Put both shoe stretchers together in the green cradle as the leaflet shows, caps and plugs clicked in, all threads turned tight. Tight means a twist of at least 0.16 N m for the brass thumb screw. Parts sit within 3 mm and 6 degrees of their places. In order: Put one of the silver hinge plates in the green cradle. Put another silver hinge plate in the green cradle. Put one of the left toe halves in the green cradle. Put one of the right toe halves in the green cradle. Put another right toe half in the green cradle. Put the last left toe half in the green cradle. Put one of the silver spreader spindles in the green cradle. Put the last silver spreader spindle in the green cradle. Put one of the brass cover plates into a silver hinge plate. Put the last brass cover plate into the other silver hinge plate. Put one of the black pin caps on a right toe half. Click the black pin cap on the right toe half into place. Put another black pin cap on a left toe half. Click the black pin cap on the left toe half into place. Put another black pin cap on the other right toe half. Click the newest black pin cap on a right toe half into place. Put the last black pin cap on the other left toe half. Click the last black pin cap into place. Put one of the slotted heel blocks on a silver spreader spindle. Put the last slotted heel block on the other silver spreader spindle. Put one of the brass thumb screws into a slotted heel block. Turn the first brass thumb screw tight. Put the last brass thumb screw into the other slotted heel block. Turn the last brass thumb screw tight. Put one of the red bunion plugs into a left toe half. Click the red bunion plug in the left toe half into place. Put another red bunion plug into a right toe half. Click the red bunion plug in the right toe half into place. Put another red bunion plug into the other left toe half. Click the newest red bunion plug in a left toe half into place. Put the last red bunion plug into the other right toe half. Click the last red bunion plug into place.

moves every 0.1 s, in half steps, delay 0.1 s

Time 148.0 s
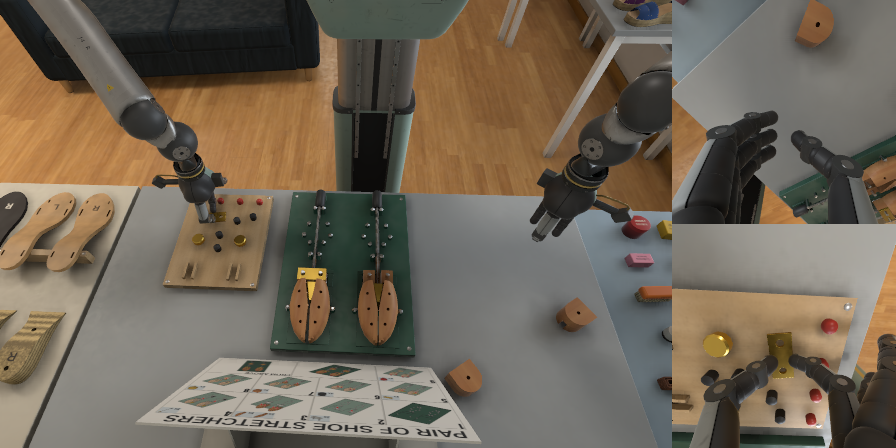C556 R419693389502600500493500600011t500484643i523599632m500513645r477597634e375569423 L596663353500600499433499426015t500517645i523484647m500485647r477485647e653558385

R500486502t500506498i500494505m500490496
R500470502t500507498i500496503m500488496r500499501
R502452500t500508497i500495503m500488495r500497502
R508440499i500497502m500486494r500496503
R523436493t500510496i500497502m500485493r500497502
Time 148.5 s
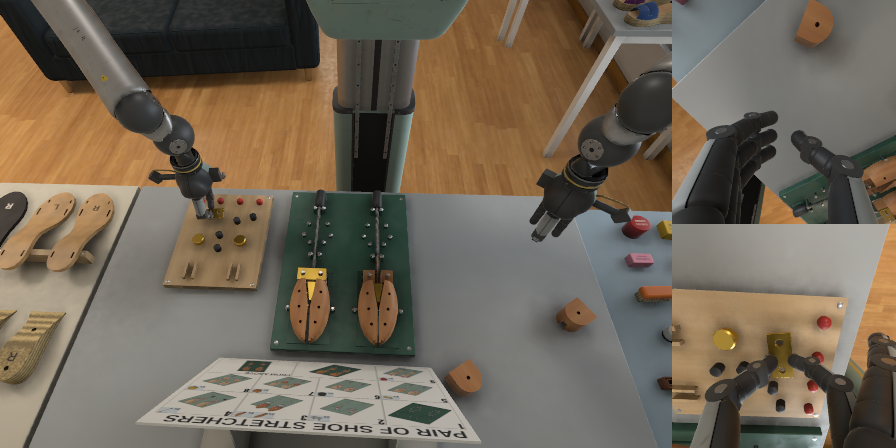C556 R419685388502600500493500600010t500484644i523592638m500512646r477596635e374567428 L596663352500600499433500426015t500517645i523484647m500485647r477485647e653558386

R544440482500502500500t500511496i500497502m500484493r500496503
R571458469t500512495i500496502m500483492r500496503
R594478458500504500500i500496502m500482491r500496503
R607490453t500513494i500497502m500481490
R613496452500504500500t500514494i500497502m500480490
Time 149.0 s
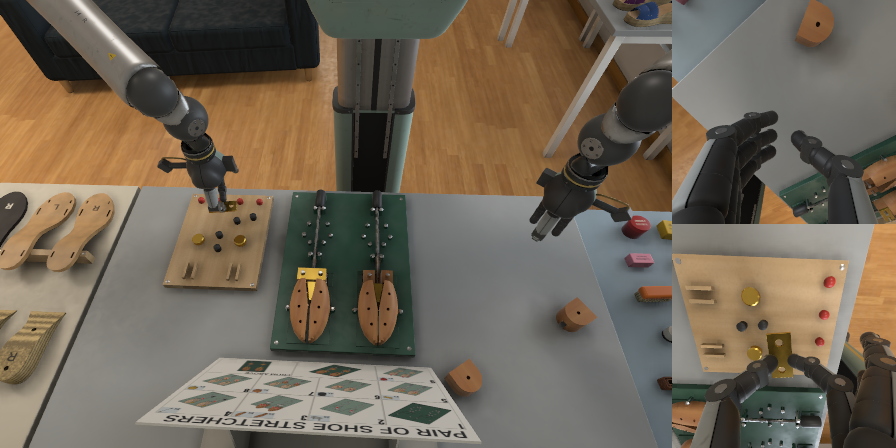C556 R437674381502600500495500600010t500484644i523587640m500512646r477590639e379568406 L596663353500600499433500426015t500517645i523484647m500485647r477485647e652558385

R613498454500504500500t500515493i500497502m500478489
R611498456500504500500
R615496454500504500500t500516492i500497501m500476487r500499501
R611498454500504500500
R611498454500504500500t500518492i500497502m500474486e606502410
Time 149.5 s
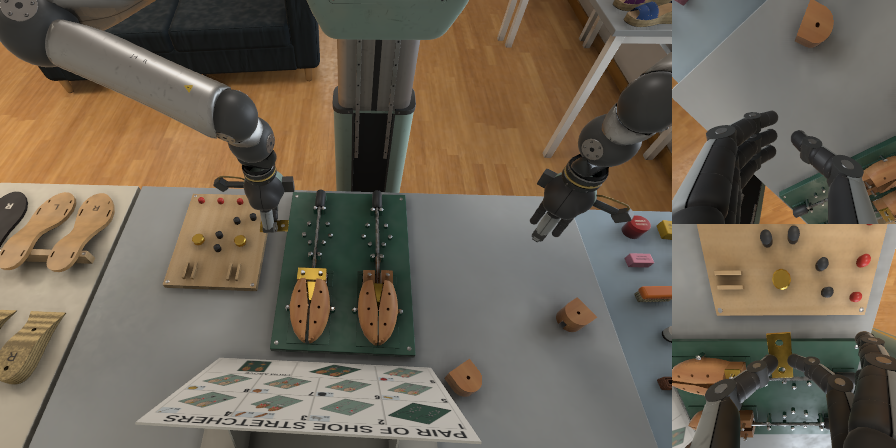C556 R467674367501600501499499600010t500484644i523583643m500512646r477590640e403574372 L596663353500600499433500426015t500517645i523484647m500485647r477485647e653558386

R609498454500504498500t500519491i500497502m500473485r500500499e613484420
R609498454500504498500e613490434
R609496454500504500500e610504448
R609496454500504500500e610502458
R609500454498504498500i500498500r500503498e616486463
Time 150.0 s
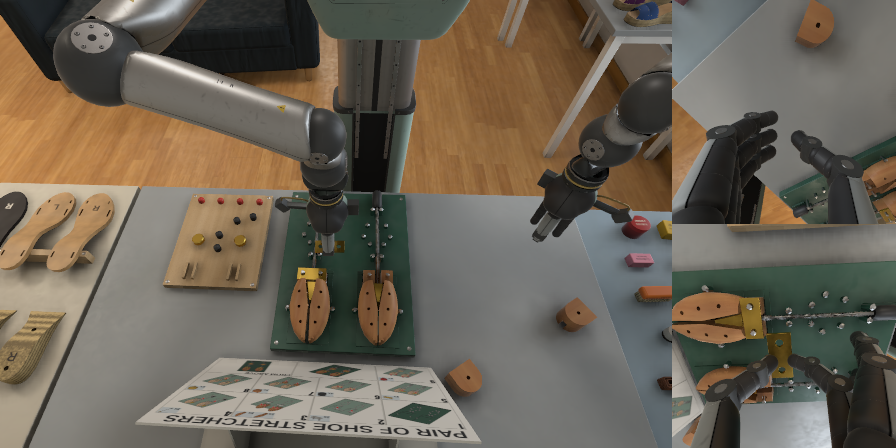C556 R498674353500600501503499600010t500484644i523580645m500512646r477585642e434573354 L596663352500600499433500426015t500517645i523484647m500485647r477485647e653558386

R592510462498504498500e604488475
R569522471
R538528483
R511528495
R498518500
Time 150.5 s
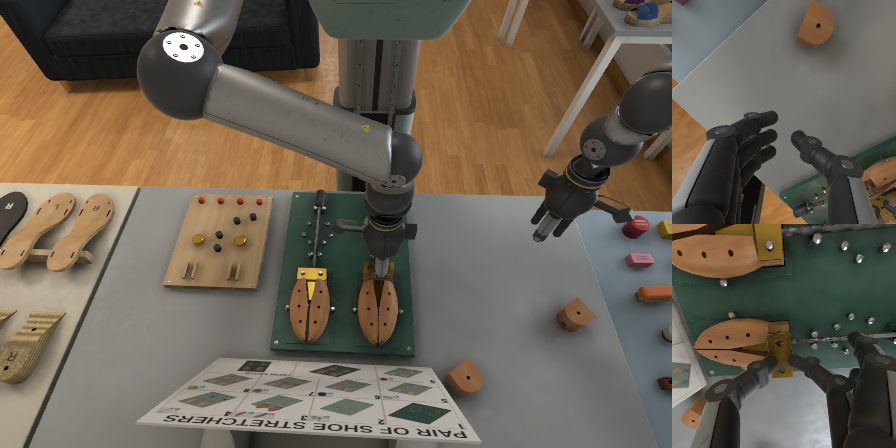C556 R517679344500600501505499600010t500484644i523578645m500512646r477585642e452574351 L596663352500600499433499426015t500517645i523484647m500485647r477485647e653558385

hold
hold
R500498502500502500500
R498498502
hold
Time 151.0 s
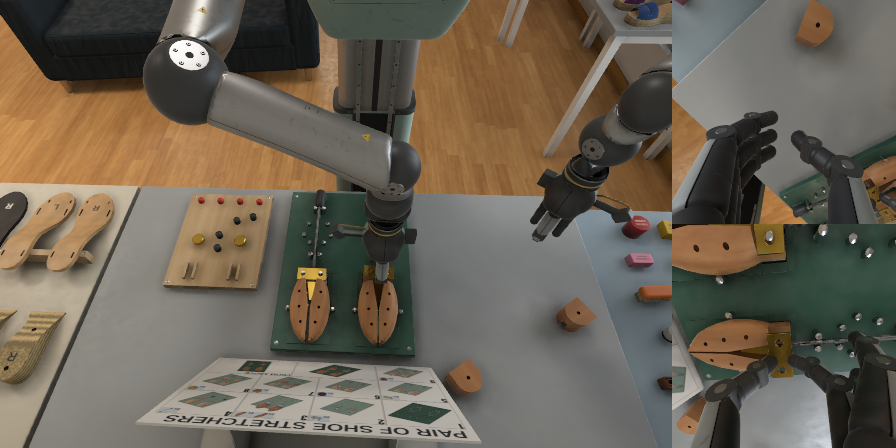C556 R517681344501600501506499600010t500484644i523578645m500512646r477585642e452575351 L596663352500600499433499426015t500517645i523484647m500485647r477485647e653558386

hold
hold
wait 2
R496498502
hold
hold
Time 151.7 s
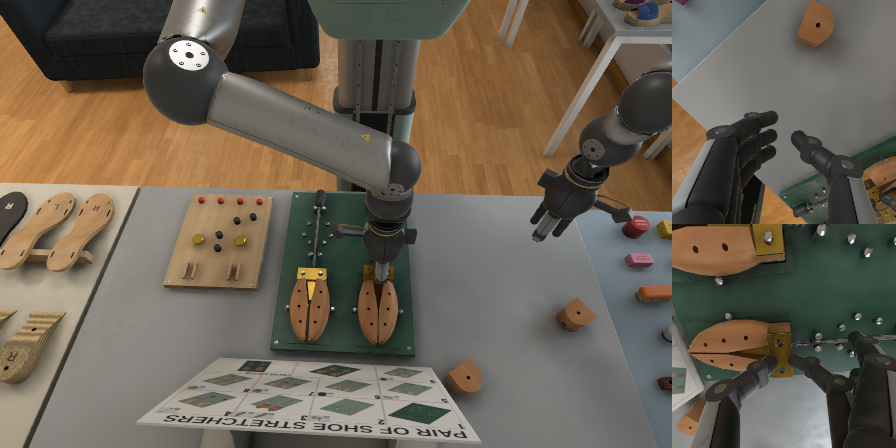C556 R517681344501600501506499600010t500484644i523578645m500512646r477585642e452575351 L596663352500600499433499426015t500517645i523484647m500485647r477485647e653558386

hold
R498502502498498500500
R498508502496496500500
R498512502
R498512502
hold
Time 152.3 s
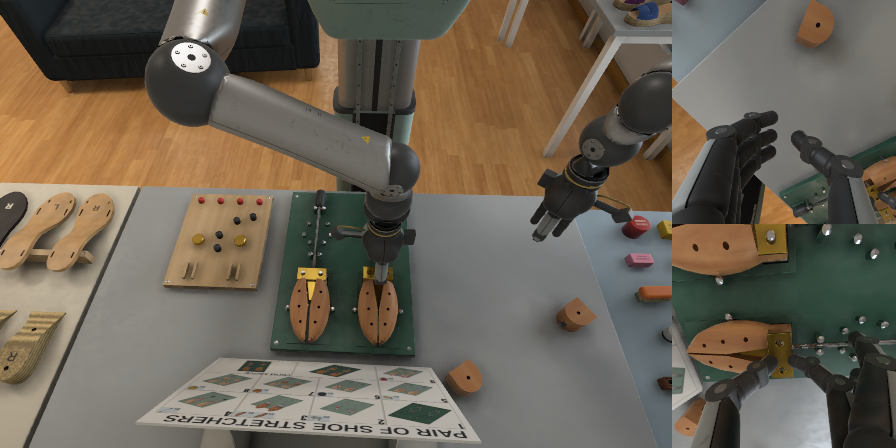C556 R517683344500600499504501600010t500484644i523578645m500512646r477586642e452576351 L596663352500600499433499426015t500517645i523484647m500485647r477485647e653558386

hold
R499498504498500500500
hold
R498498502
hold
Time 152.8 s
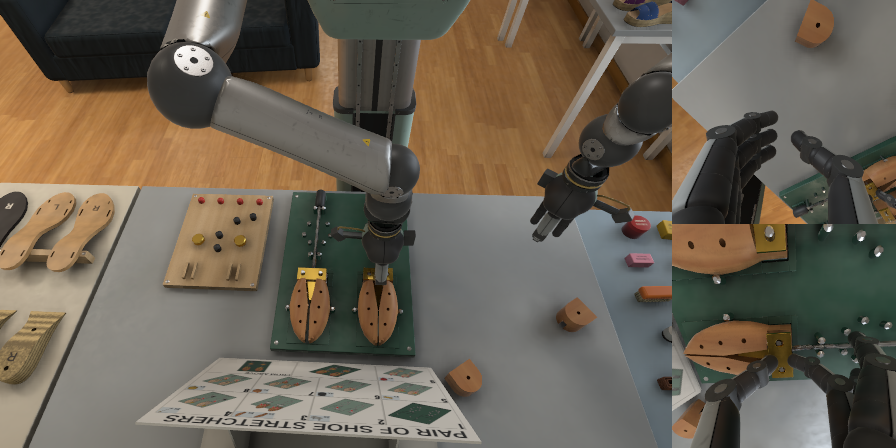C556 R517684344500600499504501600010t500484644i523578645m500512646r477586642e452576351 L596663352500600499433499426015t500517645i523484647m500485647r477485647e653558386

hold
R498508502
R498514502
R498510502
hold
hold
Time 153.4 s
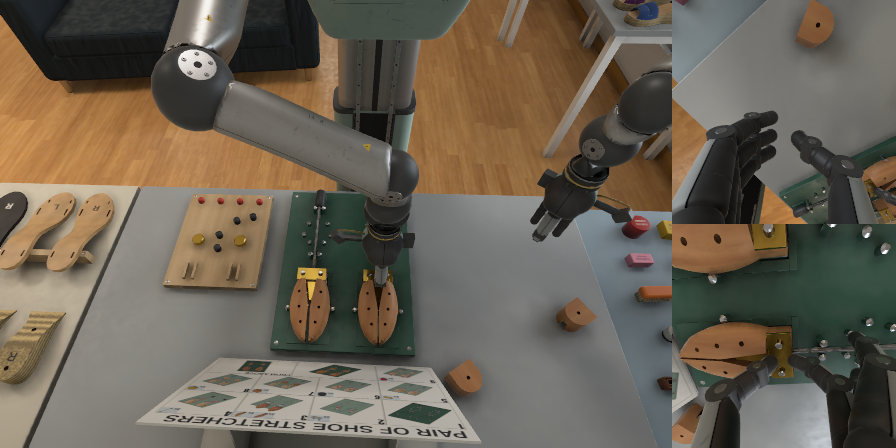C556 R517686344500600499504501600010t500484644i523578645m500512646r477586642e453578351 L596663352500600499433499426015t500517645i523484647m500485647r477485647e653558386

Rr500504497
Rt500513494i500506497m500480490r500508495
Rt500503498i500516492m500495497
Rt500496501i500520488m500506501r500513490
Rt500495501i500516489m500508501
Rt500495501i500511491m500509502
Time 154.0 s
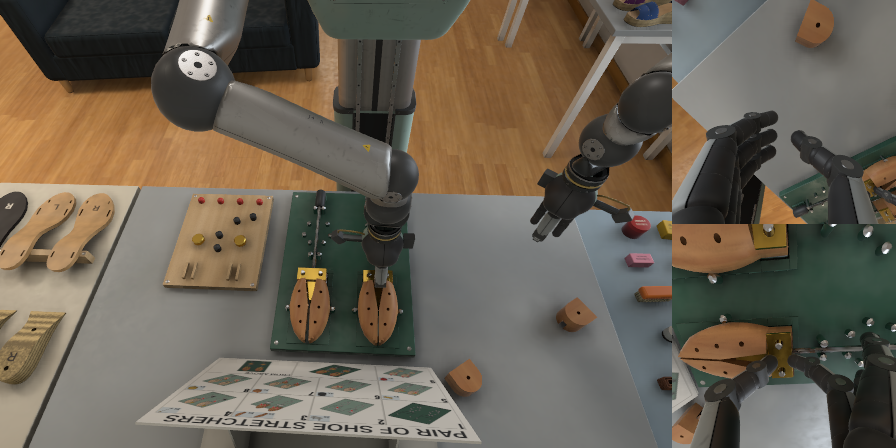C556 R517686344500600499504501600012t500483644i523594636m500513645r477593637e453578351 L596663352500600499433499426015t500517645i523484647m500485647r477485647e653558386

Rt500496501m500504501
Rt500497500r500505496
Rt500499500
Rr500504497
R498496502t500499500m500502500r500504497
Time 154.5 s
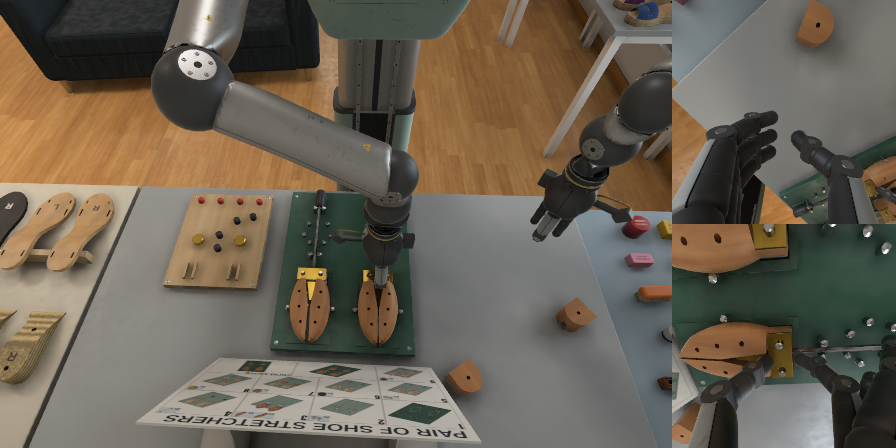C556 R517686344500600499504501600023t500479645i523602629m500519647r477597634e453578351 L596663352500600499433499426015t500517645i523484647m500485647r477485647e653558386

R498482502r500504497
R495468505r500504496
R475456513500502500500t500499500
R453452524502504500500
R422466538502508500500
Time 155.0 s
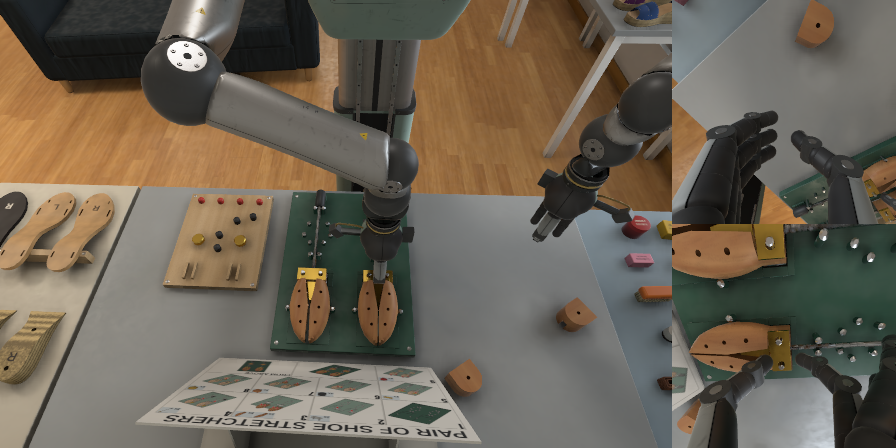C556 R514679346500600499505501600025t500478645i523602629m500521647r477601630e446573351 L596663352500600499433499426015t500517645i523484647m500485647r477485647e653558386

R397490549500510500500r500501499
R388500552500510500500e397490529
R388500554502510500500
R392498554502510500500
R392500554500510500500
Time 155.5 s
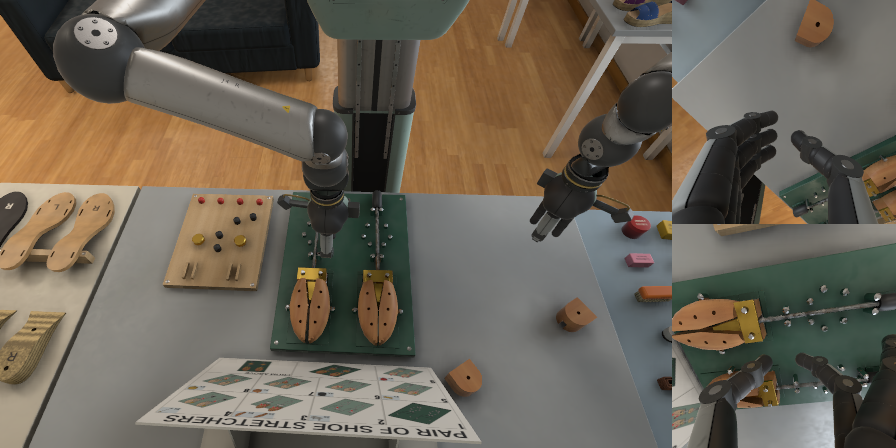C556 R486676359501600499514500599026t500478645i523602629m500521647r477602629e418570361 L596663352500600499433499426015t500517645i523484647m500485647r477485647e653558386

R390500554500510500500
R390500554502510500500e401488581
R390500552502510500500
R388500552500510500500
R392502554500510502500
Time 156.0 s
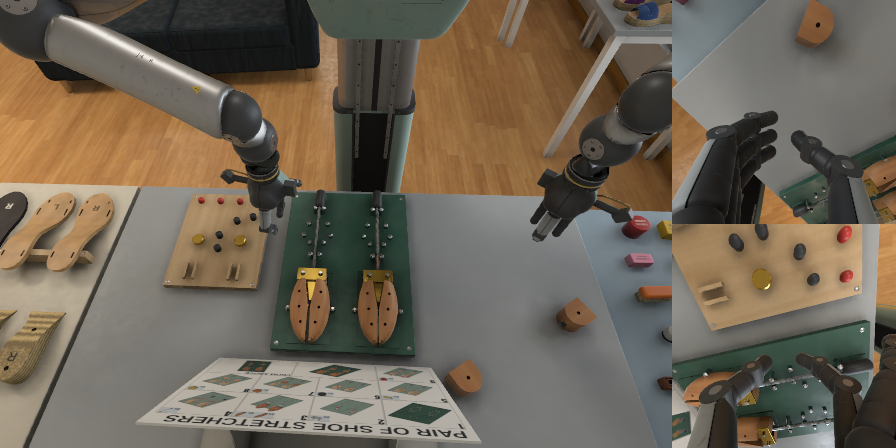C556 R456676374501600500524500597026t500478645i523602629m500521647r477602629e389568387 L596663352500600499433499426015t500517645i523484647m500485647r477485647e653558386

R396506553502510502500e426502632
R417526543502508500500
R441544529500506500500
R467544514
R490534503
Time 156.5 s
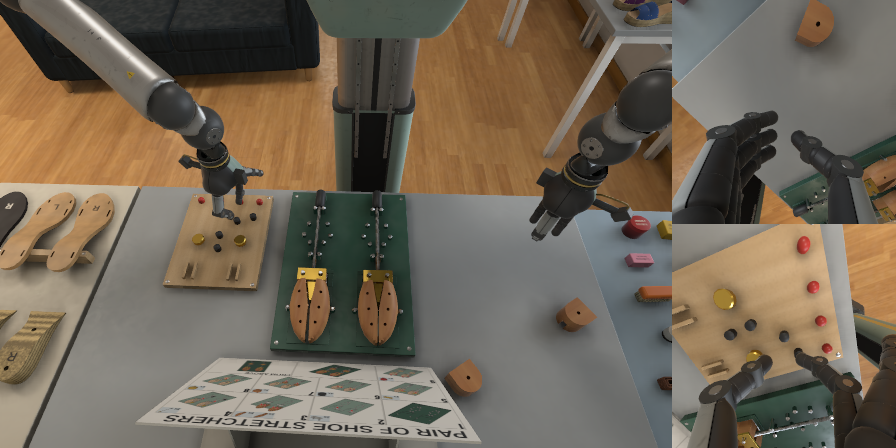C556 R434683385502600500531499595026t500478645i523602629m500521647r477602629e377570411 L596663353500600499433499426015t500517645i523484647m500485647r477485647e653558385

R500518502
hold
hold
hold
hold
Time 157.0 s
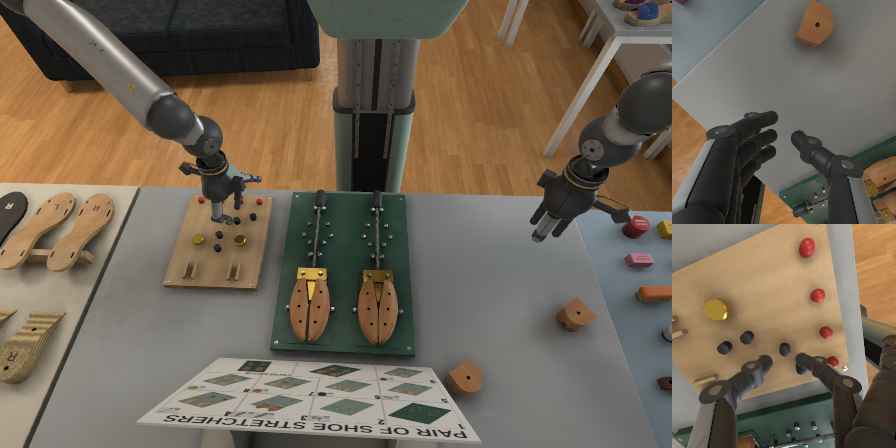C556 R434686385501600500531499595026t500478645i523602629m500521647r477602629e378571411 L596663352500600499433500426015t500517645i523484647m500485647r477485647e653558385

hold
hold
hold
hold
R502500502
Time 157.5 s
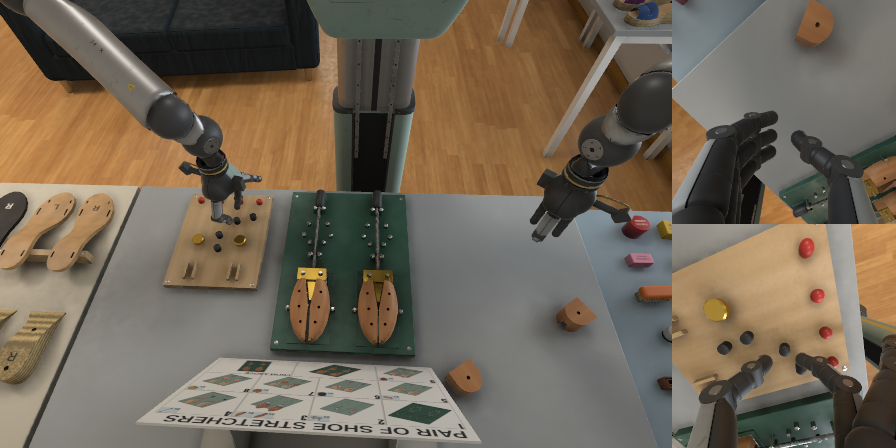C556 R434686385501600500531499595026t500478645i523602629m500521647r477602629e378571411 L596663352500600499433500426015t500517645i523484647m500485647r477485647e652558385

hold
hold
hold
R502512502
R504526501502500502500
R504532501
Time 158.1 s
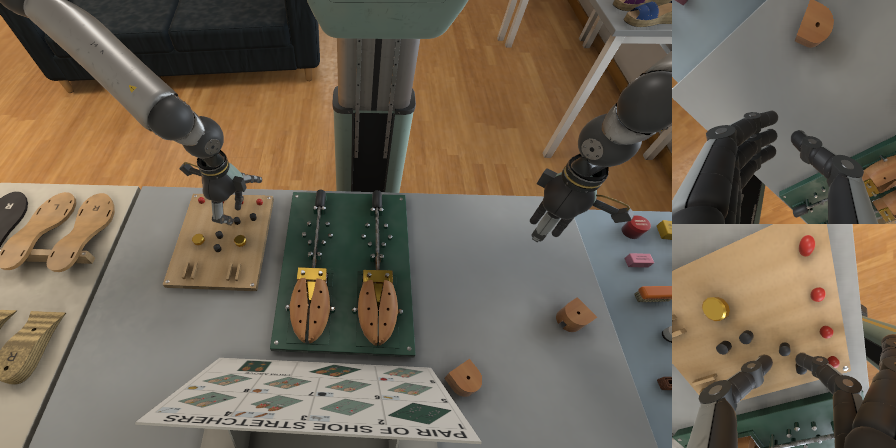C556 R434688385501600501531499595026t500478645i523602629m500521647r477602629e379572408 L596663353500600499433500426015t500517645i523484647m500485647r477485647e653558385

R502528502
R500516502
hold
R498500502
hold
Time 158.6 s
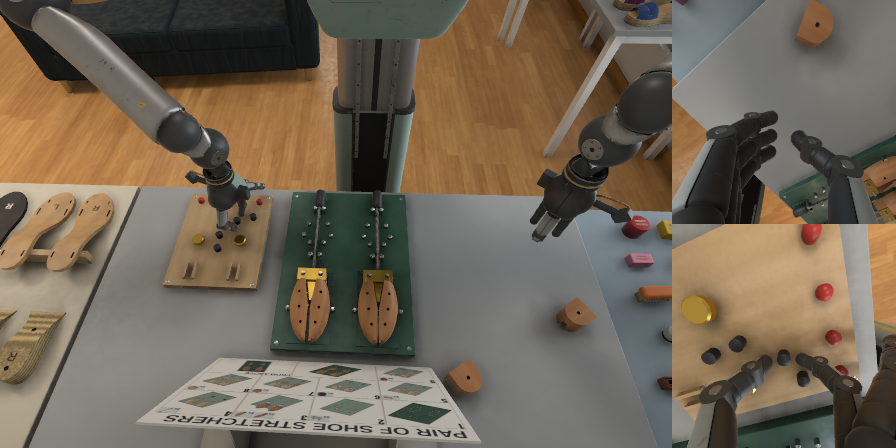C556 R435693384501600501531499595026t500478645i523602629m500521647r477602629e380574406 L596663353500600499433500426015t500517645i523484647m500485647r477485647e653558385

hold
hold
Rt500499500
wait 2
Rt500503500m500496500
Rt500505500m500495500
R499500504m500495500
Rt500505500m500494500
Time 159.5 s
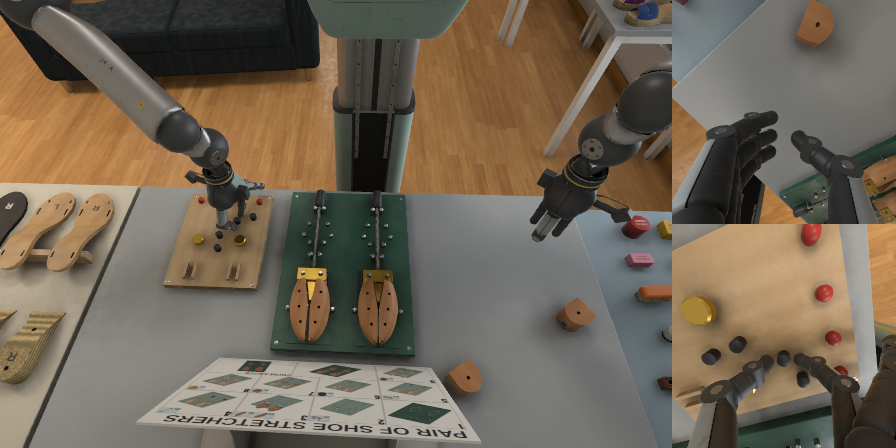C556 R435693385501600501531499595019t500481645i523602629m500517647r477602629e380574406 L596663352500600499433500426015t500517645i523484647m500485647r477485647e653558385

Rt500505500m500495500
R500500502m500495500
Rt500501500m500499500
Rt500503499i500499501m500494498r500499501
Rt500506497i500496503m500489495r500496503
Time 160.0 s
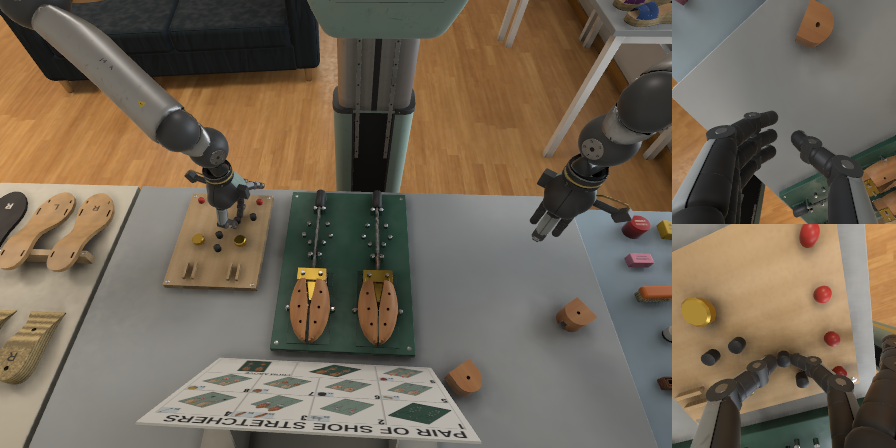C556 R435693385501600501531499595013t500483645i523602629m500514647r477602629e380574407 L596663353500600499433499426015t500517645i523484647m500485647r477485647e653558385

Rt500508497i500494505m500486494r500494505
R500490502i500494505r500494505
R500474502t500508497i500494505r500494505
R502456500498502500500t500507498i500493505m500489496r500494505
R506442497498504500500t500504499i500493504m500493498r500493504
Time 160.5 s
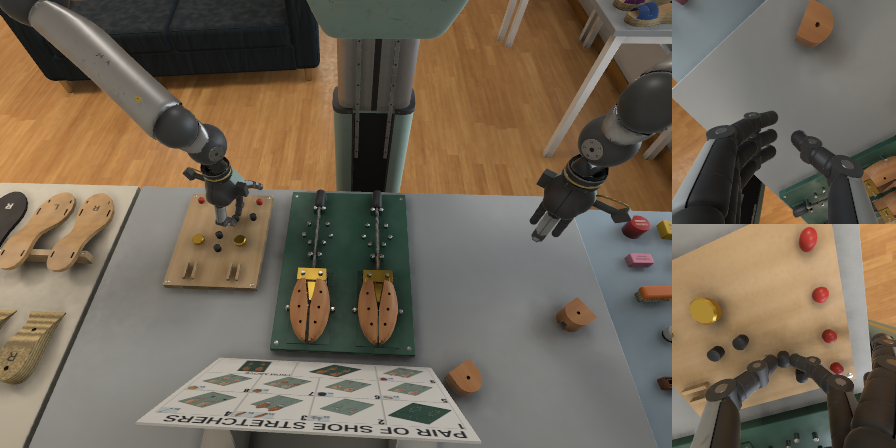C556 R435688384501600501532499595011t500484645i523594636m500513646r477594636e378572409 L596663352500600499433500426015t500517645i523484647m500485647r477485647e653558385

R513434492500510500500i500493504m500494498r500493504
R526430479500520500500i500494504m500492497r500493504e503474475
R545438460500538500500t500506498m500491497r500495503e521480439
R569456439502558500500i500495503m500489496r500495503e542490400
R584476427502570500500t500508497i500493504m500488495r500495503e562498382
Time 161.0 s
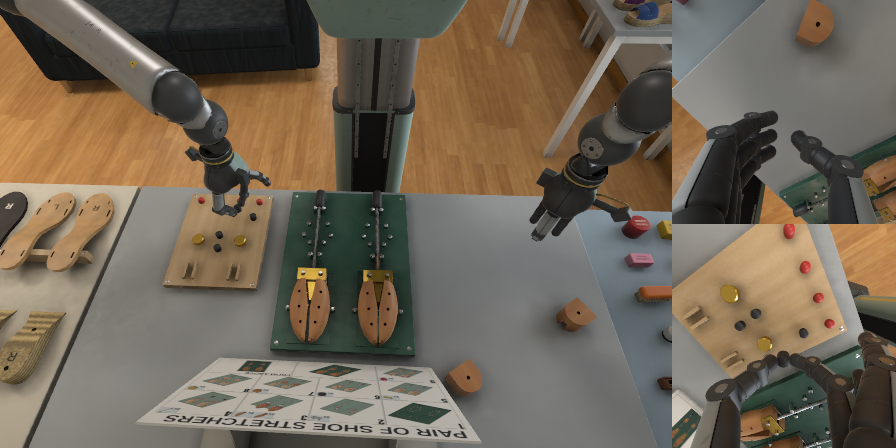C556 R444672376501600500558499582011t500484645i523585641m500513647r477585641e382567398 L596663353500600499433500426015t500517645i523484647m500485647r477485647e652558385

R593490418500580500500m500487495r500494503e578502380
R598496415500584500500i500495502r500495503
R599498417500584500500t500508497i500497501r500496502
R589504424500580500500
R580514432500572500500
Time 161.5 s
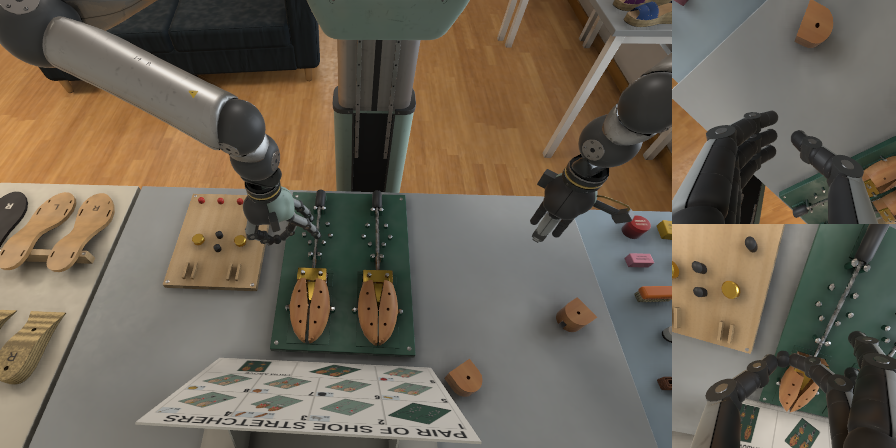C556 R470671352500600501598500519011t500484645i523578645m500513646r477579645e405570369 L596663352500600499433500426015t500517645i523484647m500485647r477485647e653558386

R555524453500550500500
R525532477498524498500
R505528493498508498500
R496514502
Rt500506498m500492497
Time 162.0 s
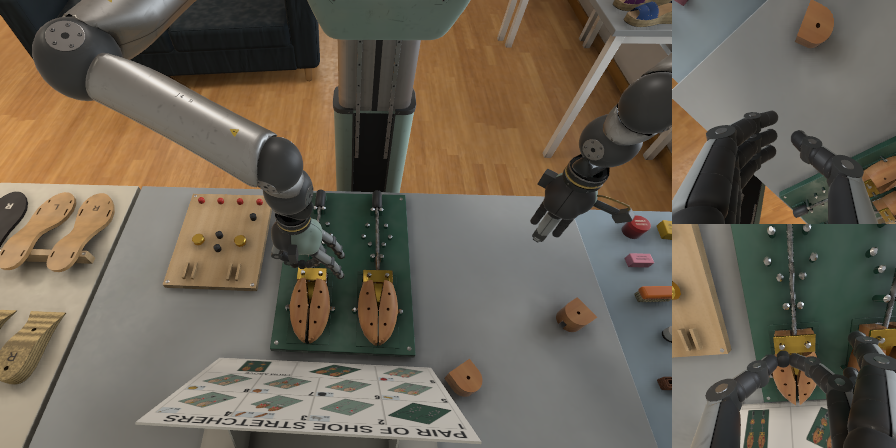C556 R477678345500600501600500495011t500484645i523578645m500513646r477578645e414575364 L596663352500600499433499426015t500517645i523484647m500485647r477485647e653558386

Rt500503499i500503499m500495498r500503499
Ri500506497r500506497
Ri500507497r500507497
Ri500506497r500506497
R498498502
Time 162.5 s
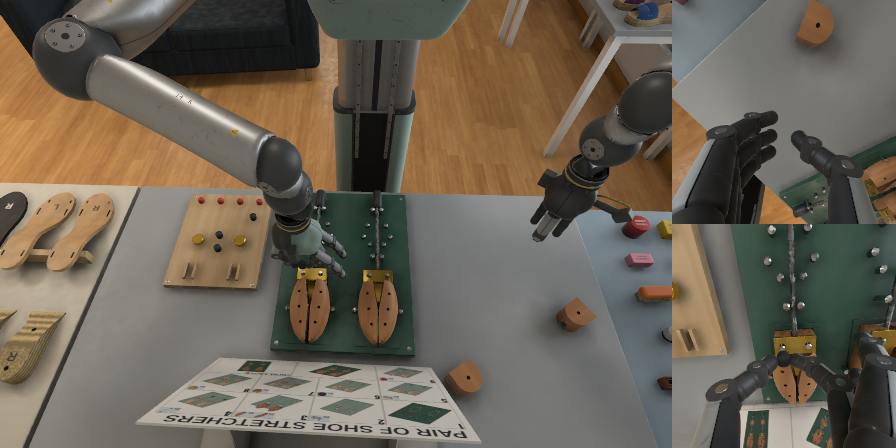C556 R477678345500600501600500495012t500484645i523586641m500514647r477586641e414575364 L596663352500600499433499426015t500517645i523484647m500485647r477485647e653558386

hold
Ri500502499r500502499
hold
hold
Rr500501499
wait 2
R496508502
R494518501
R494522501
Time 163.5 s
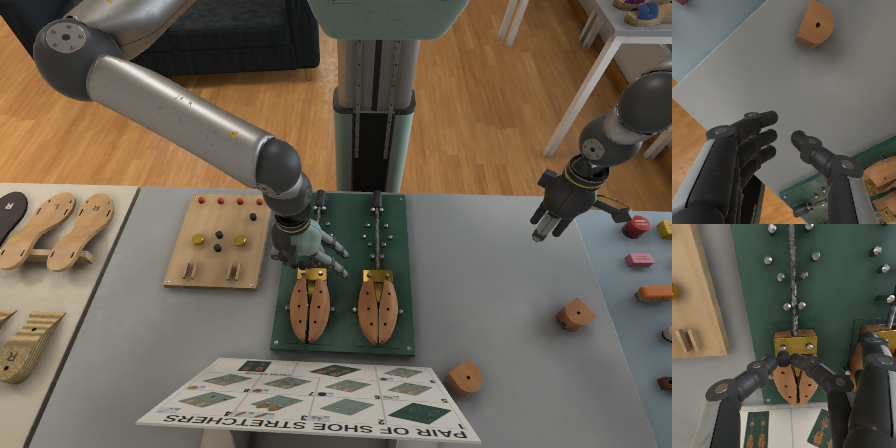C556 R477680345500600501600500495012t500484645i523588640m500514647r477589640e414576364 L596663352500600499433499426015t500517645i523484647m500485647r477485647e653558386

R496518502e506502497
R498510502e506500497
hold
hold
hold
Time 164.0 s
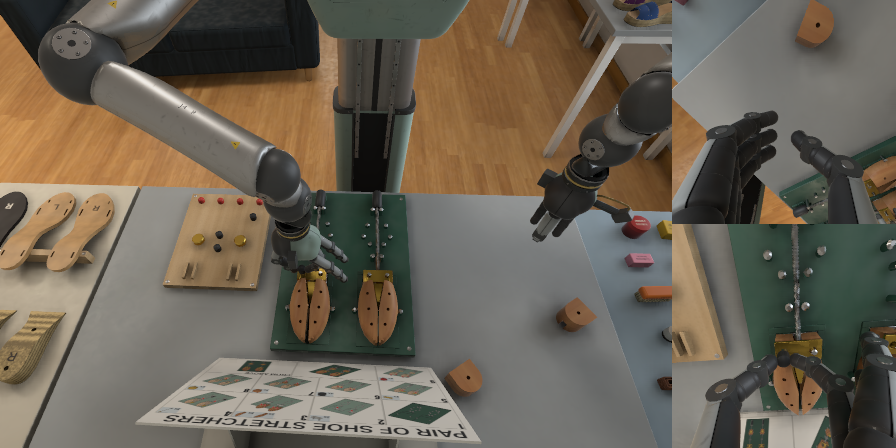C556 R477682345500600501600500495012t500484645i523588640m500514647r477589640e414577364 L596663352500600499433499426015t500517645i523484647m500485647r477485647e653558386

hold
R498504502
R500510502
R500510502
hold
hold
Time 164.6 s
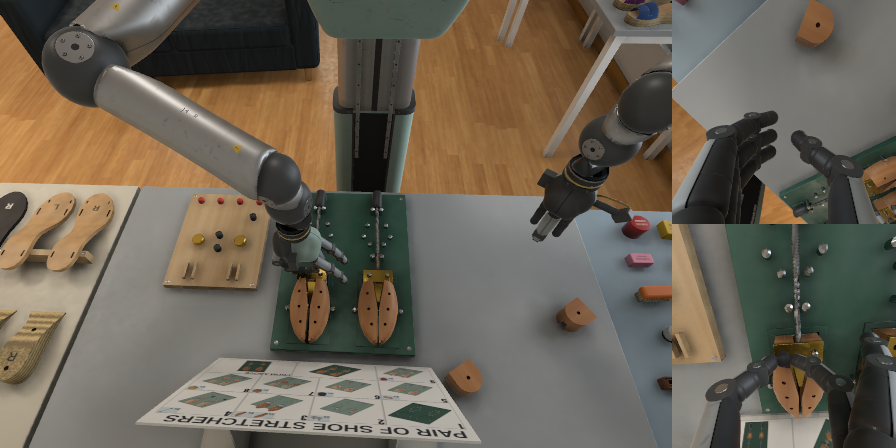C556 R477684345500600501600500495012t500484645i523588640m500514647r477589640e415578364 L596663352500600499433499426015t500517645i523484647m500485647r477485647e653558386

hold
hold
Rt500502499m500497499
R498500502t500499500m500499500
Rm500501500
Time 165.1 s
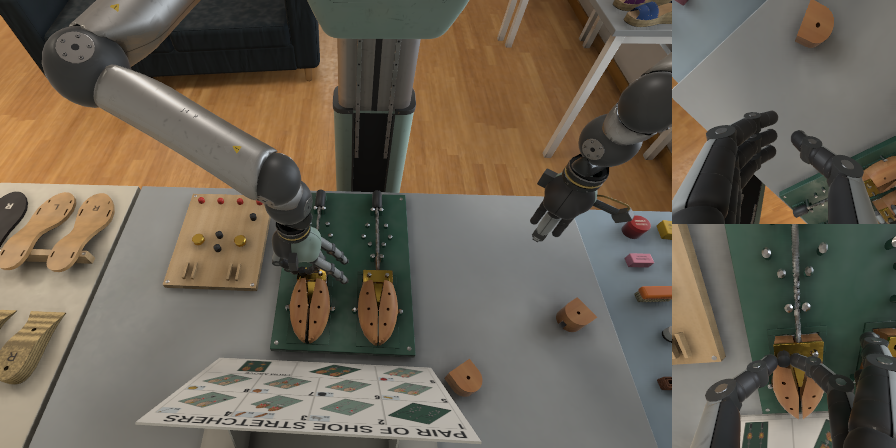C556 R477684345500600501600500495013t500483645i523588640m500514647r477589640e415578364 L596663352500600499433499426015t500517645i523484647m500485647r477485647e653558386

Rt500499500
Rt500499500m500501500
Rt500498500m500501500
R498492502t500496500m500504500
R498484502t500497500i500501499r500501499
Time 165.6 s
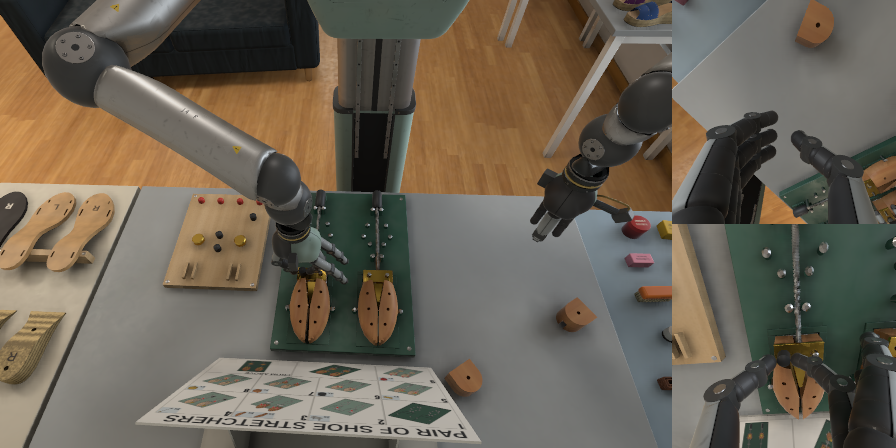C556 R477684345500600501600500495017t500481645i523588640m500516647r477589640e415578364 L596663352500600499433499426015t500517645i523484647m500485647r477485647e653558386

R498482502i500508495r500507495
R498484502i500511492r500510493
R500490502i500511492r500510493
R500496502i500505496r500508494
Ri500504497
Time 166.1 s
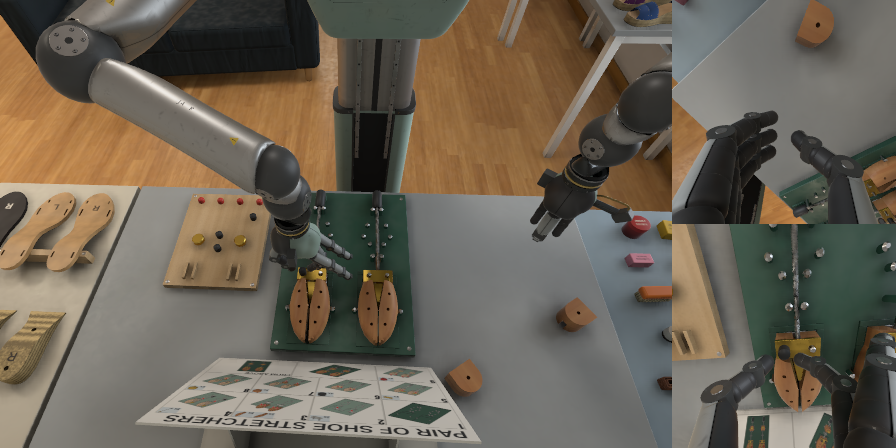C556 R477681345500600501600500495022t500479645i523598633m500519647r477600632e414576364 L596663352500600499433499426015t500517645i523484647m500485647r477485647e653558386

Ri500504496
Rr500501499
Ri500504497
Ri500503498
Ri500504497
Ri500501499r500502498
hold
Rt500502500m500497500r500502498
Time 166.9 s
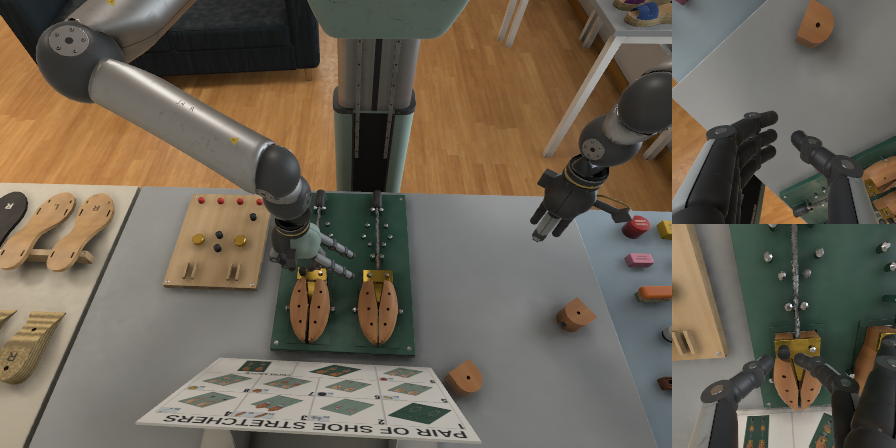C556 R477681345500600501600500495022t500479645i523602629m500519647r477601631e414576364 L596663352500600499433499426015t500517645i523484647m500485647r477485647e653558386

Rt500505500m500494500
hold
Rt500505500m500494500r500502498
Rt500505500m500494500
Rt500505500m500494500
Rt500505500m500494499
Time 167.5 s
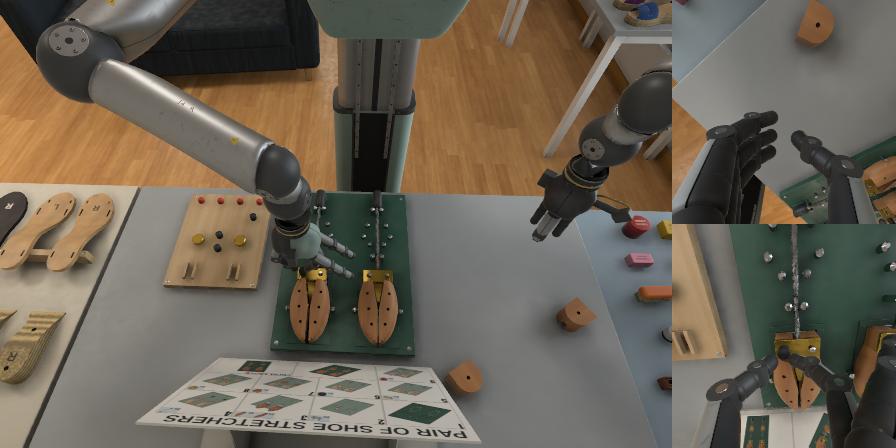C556 R477681345500600501600500495008t500485645i523602629m500511647r477600631e414576364 L596663352500600499433499426015t500517645i523484647m500485647r477485647e653558386

Rt500505500m500494499
Rt500505500
R498504502t500505500
R498510502t500503499m500495498r500502498
R498514502t500509496i500497502m500485493r500500499
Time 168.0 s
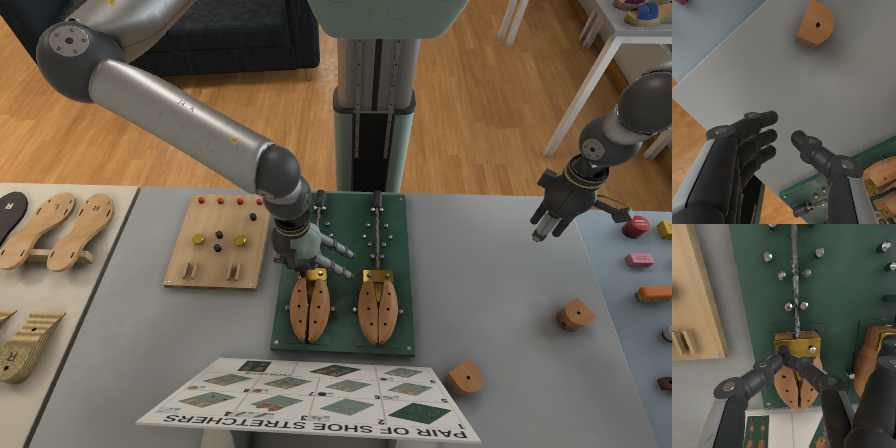C556 R477682345501600501600499495000t500491645i523602629m500506647r477600631e414577364 L596663352500600499433499426015t500517645i523484647m500485647r477485647e653558386

R496518502t500503498i500494505m500494498r500495504
R494522503t500505498i500494505m500491497r500498502
R492524503i500495504r500501499
R490524503
Ri500499501r500503497
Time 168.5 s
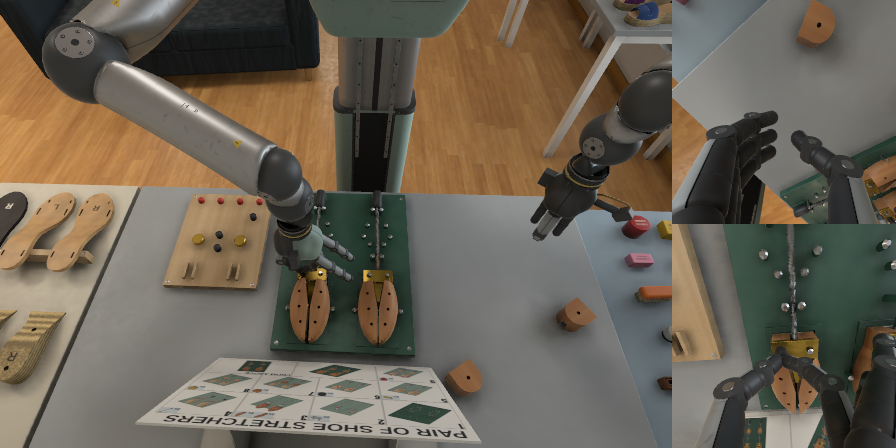C556 R478682345501600500600499495000t500490645i523596635m500504645r477595636e415578364 L596663353500600499433499426015t500517645i523484647m500485647r477485647e652558385

hold
hold
R490508503i500500499m500493498
R487490508t500502498i500502498m500499499r500504497
R475470525t500493500i500505496m500508501
R461456547t500487500i500507494m500515500r500509492
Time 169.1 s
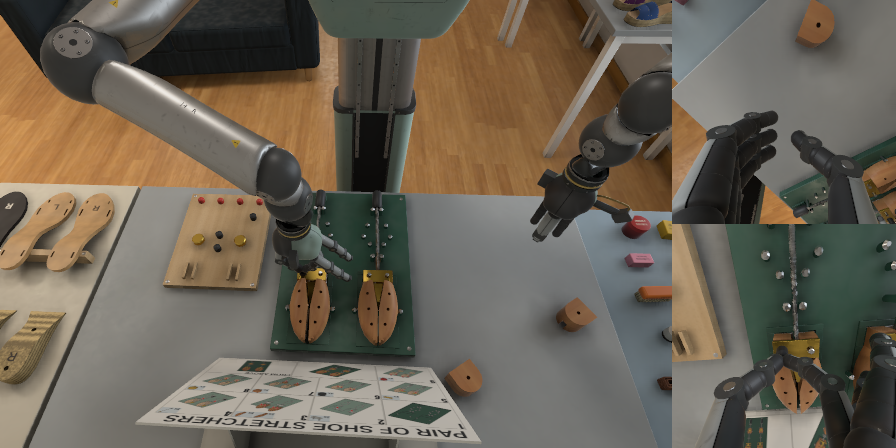C556 R476681346500600501600500495000t500491645i523596634m500506646r477595636e412576366 L596663352500600499433500426015t500517645i523484647m500485647r477485647e652558385

R443468574t500487500m500515501r500507494e437476542
R429488591t500491500r500504497e425488560
R421498598r500504496e421494574
R419502599500502500500e422496586
R423502594r500502498e427494594
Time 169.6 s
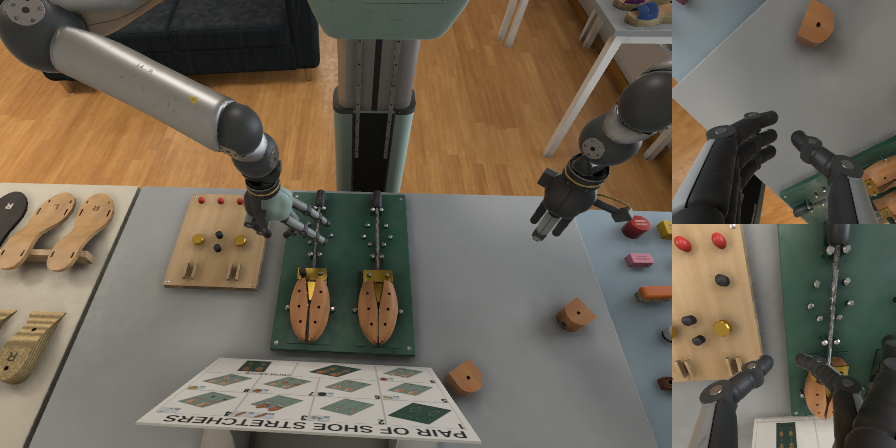C556 R459675368501600500600499495025t500478645i523602629m500521647r477601630e392572384 L596663353500600499433499426015t500517645i523484647m500485647r477485647e653558386

R425508592
R439526576
R458546554
R477546527
R493536509
